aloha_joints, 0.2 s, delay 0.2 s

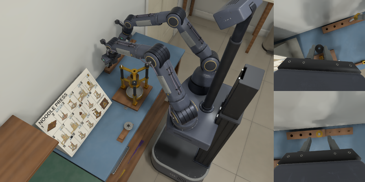R joints -17 51 -23 65 -4 47 4, 678 -186 946, 34 0 -94, 0 -100 0, 56. L joints -34 44 -28 75 4 49 -13, 611 68 1003, 32 -14 -94, -40 -92 0, 28. Torso joints 499. Base. Camera -28 857 2077, 29 -51 -81, -87 -48 -1
[-0.595, 0.760, -0.487, 1.312, 0.070, 0.860, -0.231, 0.26, -0.297, 0.888, -0.394, 1.128, -0.078, 0.828, 0.070, 0.51, 0.499, 0.000, 0.000, 0.000]

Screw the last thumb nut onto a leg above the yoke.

[-0.865, 0.584, -0.665, 1.435, -0.039, 0.982, 0.139, 0.00, -0.297, 0.889, -0.394, 1.127, -0.078, 0.827, 0.070, 0.51, 0.499, 0.000, 0.000, 0.000]
